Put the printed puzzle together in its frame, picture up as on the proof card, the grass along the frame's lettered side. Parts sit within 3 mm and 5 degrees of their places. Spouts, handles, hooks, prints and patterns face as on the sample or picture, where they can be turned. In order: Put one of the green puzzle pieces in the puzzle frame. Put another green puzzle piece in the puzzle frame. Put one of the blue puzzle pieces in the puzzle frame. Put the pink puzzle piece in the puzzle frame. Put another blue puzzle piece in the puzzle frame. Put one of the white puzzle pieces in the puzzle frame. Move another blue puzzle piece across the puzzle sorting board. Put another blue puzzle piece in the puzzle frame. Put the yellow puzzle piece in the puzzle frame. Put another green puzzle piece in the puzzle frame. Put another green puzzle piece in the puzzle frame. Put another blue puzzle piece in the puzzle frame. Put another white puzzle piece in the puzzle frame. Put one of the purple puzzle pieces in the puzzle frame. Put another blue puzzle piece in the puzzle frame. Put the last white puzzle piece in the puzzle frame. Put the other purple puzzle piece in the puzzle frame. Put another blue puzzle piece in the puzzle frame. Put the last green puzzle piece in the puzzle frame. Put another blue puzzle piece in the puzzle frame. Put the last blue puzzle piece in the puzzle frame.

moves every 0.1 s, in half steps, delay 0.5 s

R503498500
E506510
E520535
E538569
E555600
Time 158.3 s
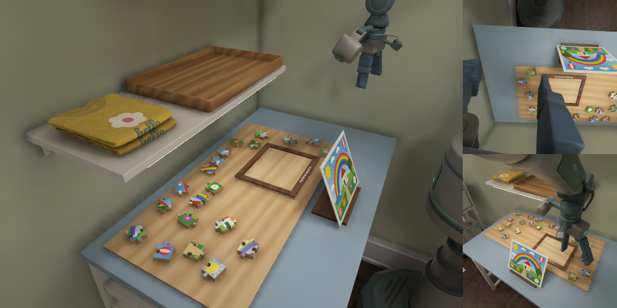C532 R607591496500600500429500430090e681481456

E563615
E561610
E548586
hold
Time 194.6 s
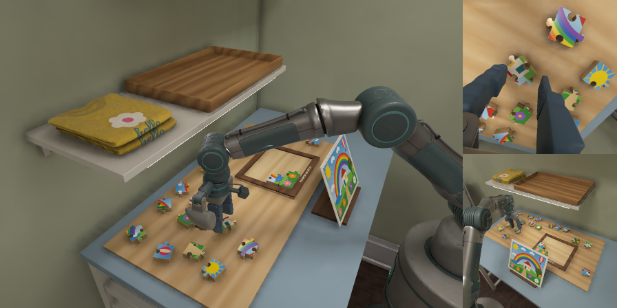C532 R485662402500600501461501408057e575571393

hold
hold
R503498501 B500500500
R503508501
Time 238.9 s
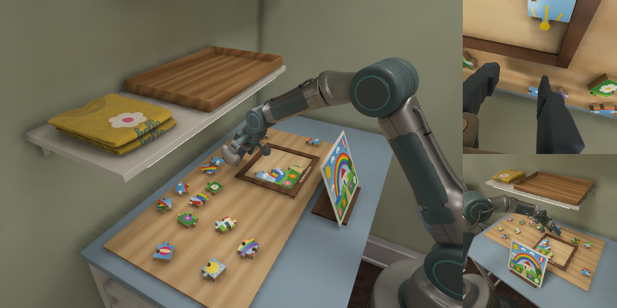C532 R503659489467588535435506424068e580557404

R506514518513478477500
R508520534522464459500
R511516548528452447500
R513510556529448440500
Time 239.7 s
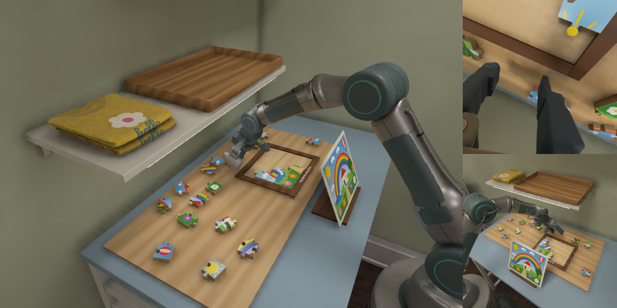C532 R504664497484589543466536413068e575562408

R491486531499446426500
R478486508487448430500
R469486486477452440500
R458486461470460455500
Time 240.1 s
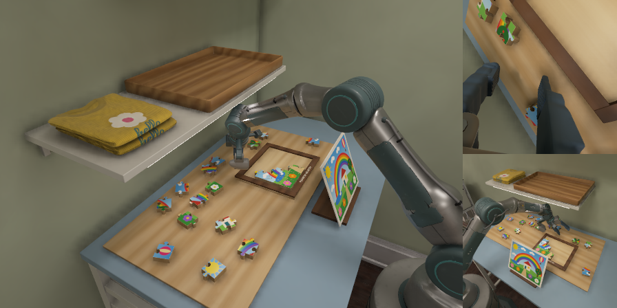C532 R507663508509584553520551416068e566572412

R455488448465470469500
R461492447470482486500
R473496459479490496500
R489496475490496501500
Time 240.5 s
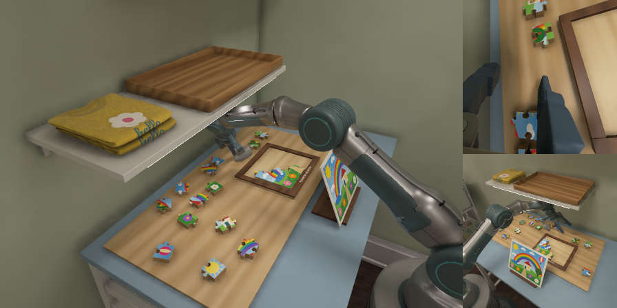C532 R501661509528582550567520428068e555588416

R498498488496500501500
hold
hold
R504508499
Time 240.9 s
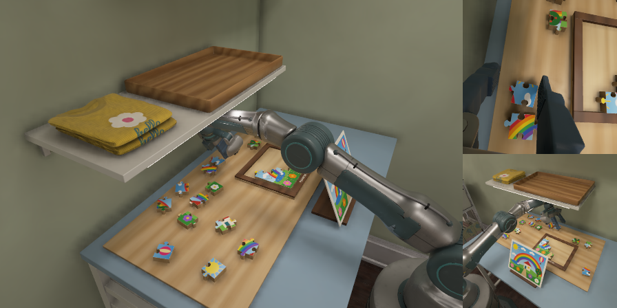C532 R494660501531587538576501435068e548602416

R504518499
R504526499
R503526497
R503520497
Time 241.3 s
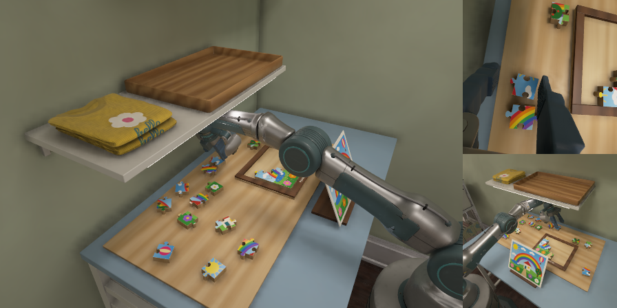C532 R493660499531588536576500435068e548603417

R503510497
R503504497
hold
hold
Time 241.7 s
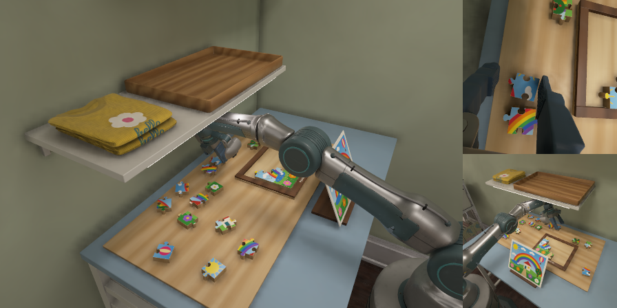C532 R493665500531588536576500435068e547604417

hold
hold
hold
R506496498
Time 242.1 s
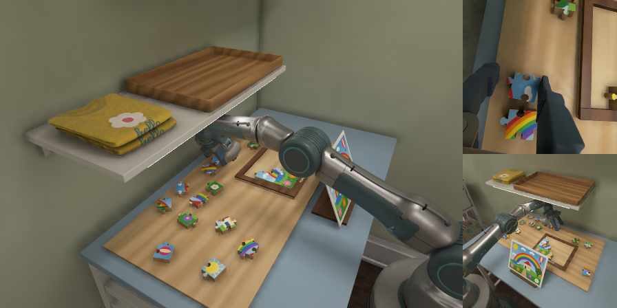C532 R493667500531588536576500435068e547604417

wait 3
R503498497500500500460
R503498497500500500460
R503498497500500500460
R504498499500500500460
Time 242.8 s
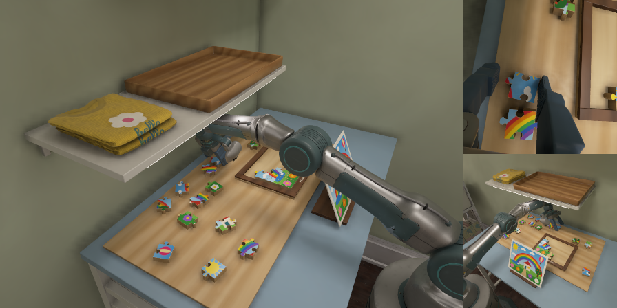C532 R493666500531588536576500435068e548603417

R504498499501500502490
R504498499501500502490
R503496497500500500490
R503488497
R503480497
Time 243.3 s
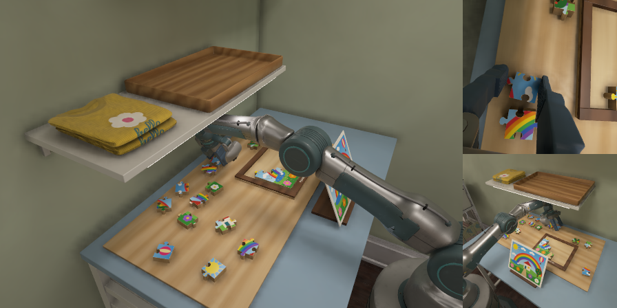C532 R493667499531588536576500435056e548603417

R504468499
R506462498502500499500
R511470491508504494500
R517486480515508487500
